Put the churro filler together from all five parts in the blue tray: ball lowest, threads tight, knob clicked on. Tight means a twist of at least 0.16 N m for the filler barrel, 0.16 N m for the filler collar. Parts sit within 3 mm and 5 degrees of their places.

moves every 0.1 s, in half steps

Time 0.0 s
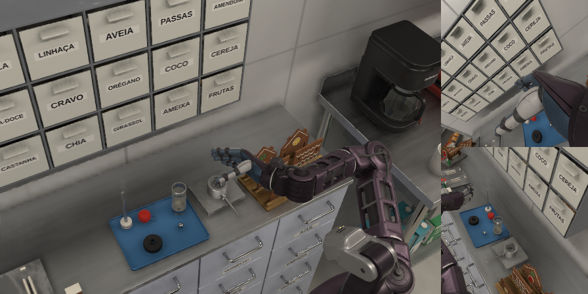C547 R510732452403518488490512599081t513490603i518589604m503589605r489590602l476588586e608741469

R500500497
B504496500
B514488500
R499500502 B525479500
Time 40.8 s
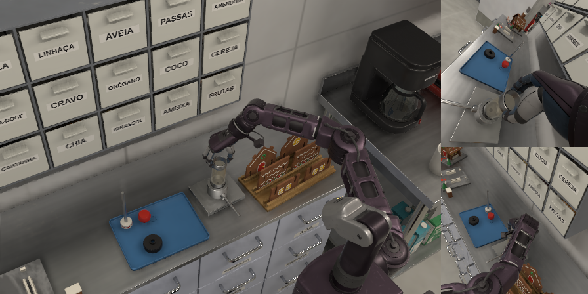C547 R515789505501600500401501484036t512514604i520563606m505562605r491534554l482533549e598744485

R499498494500600500500t504531491i498483496m500484495l501500498e524424486
R498498493500600500500r500500498
R498500493500598500500r500500498l500500498e479428475
R497498495500602500500r500500498l500500498
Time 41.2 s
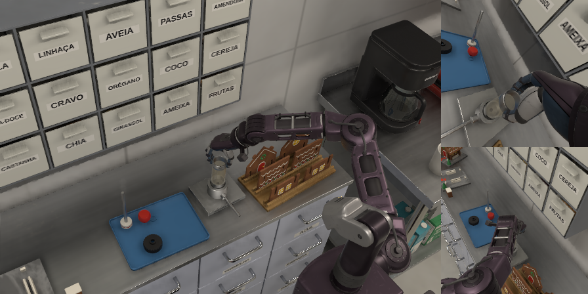C547 R515790505501600499413501549035t511514604i520563605m505562606r492534552l482533547e599729482

R497498495500604500500
R497498495502610501500t506531490m499484494r500500498l500500498e435482478
R497500495502612501500
R495500496501614498500
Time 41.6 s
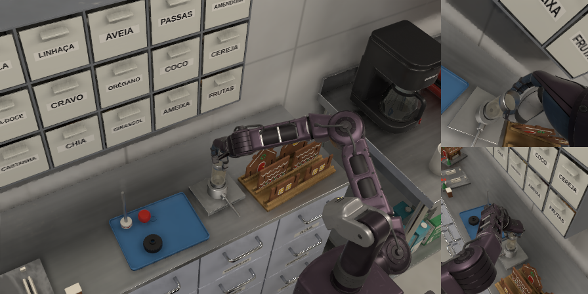C547 R515790505499600499467500594035t511514604i519563605m504562605r492534550l482533545e588724477

R495500496500614497500r500501498l500501499e403502461
R495500496500614497500e394500446
R495500496501594498500e405496442
R495498496501554498500
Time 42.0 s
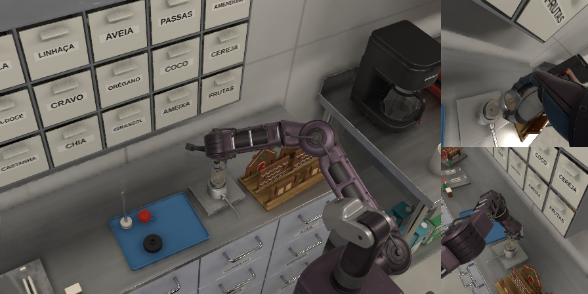C547 R515790505500600500538500592035t511514604i519562605m504561605r492535548l482534544e569724468

R495498496500520500500t507531491m501485495r500501499l500501499
hold
hold
R497500497500500500500
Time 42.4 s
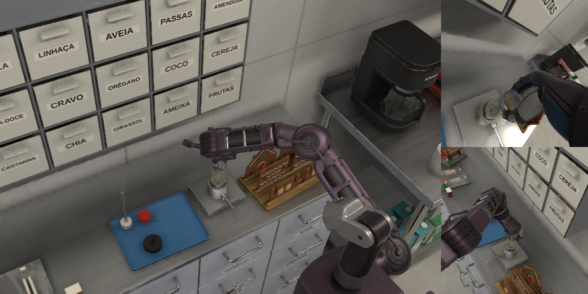C547 R515790505499600500546500589035t511514604i519562605m505562605r492535547l481535543e567724467

hold
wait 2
Rt506529492i499485497m500487496r500501500
R494498498498496499500t503513498i499493499m500494498
R493498496498486499500t500499500i500501500m500501500r500499500
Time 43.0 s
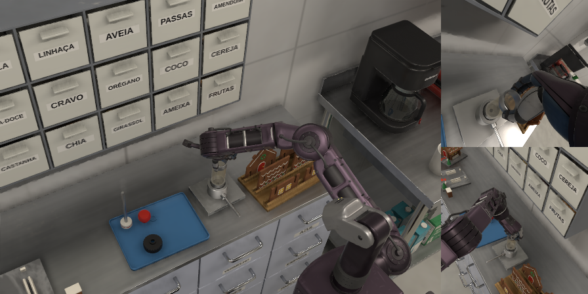C547 R515790505499600500545500589036t512514605i520563606m504562605r492536547l481535543e567724467

R493498496498472499500t500497500i500503500m500503500r500499500
R494500498500444500500t500496500i500504500m500504500e538478513
R495500496500416500500t501492500i500509500m501509500r500500501l500500501e567486532
R499500494498400499500t501495500i500506500m501508500r500499505l500500503e591506550
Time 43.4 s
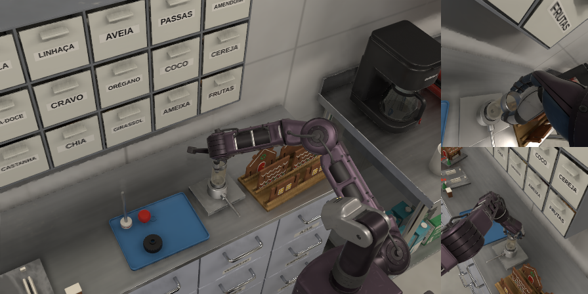C547 R514790505500600500512500599045t512509605i519568606m504567606r492535547l481535543e575721470

R501498496500396500500t501498500m501505500r500499504l500499503
R501498498500396500500i500500499m500501500l501498505
R500498497500396500500i500499500m500499500r500500502l500499503
R501498496500396500500t500501500
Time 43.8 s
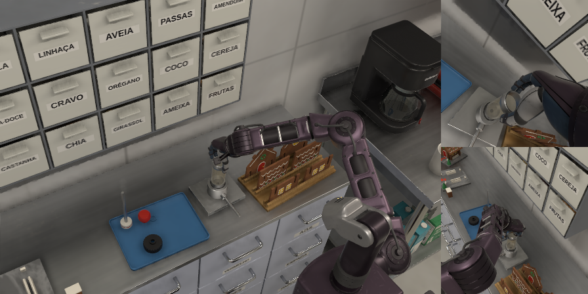C547 R514790505501600500444501583052t513507605i519571605m505572606r492534552l482533548e592725479

R500498497500396500500t500501500r500500502l500500501
R500500500500400500500r500500502l501499502
R500500500499404502500r500500503e523560522
R500500500499406502500r500500502
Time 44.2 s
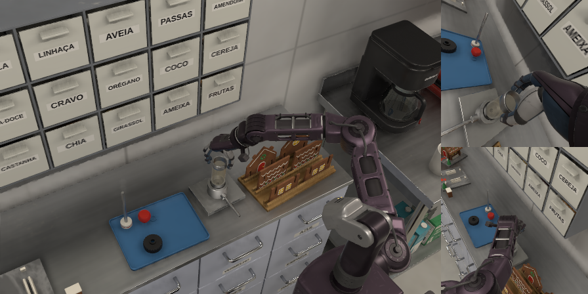C547 R515790505501600500404501530051t513508605i519570606m505571606r492534554l482533550e601735483

R498498499500402500500
R500500497500396500500
R498500496500394500500
R498500496499422502500
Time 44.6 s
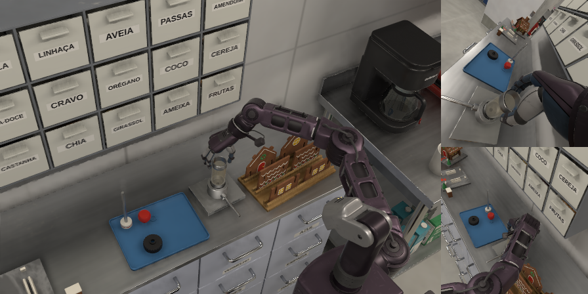C547 R515790505500600500407501462051t513508605i519570606m505571606r492534555l482533550e593747485

hold
R501498496500490500500
hold
hold
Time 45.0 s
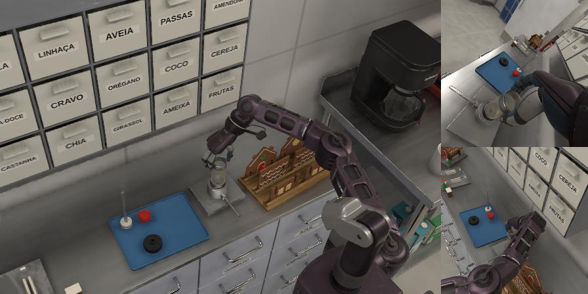C547 R515789505500600499415499447051t513508605i519570606m505571606r492534555l482533550e588749484

R498500499501502498500t500505500i500496500m500495500
hold
R500498497501504498500m500495500
R501498496500506500500t500504500i500495500m500494500
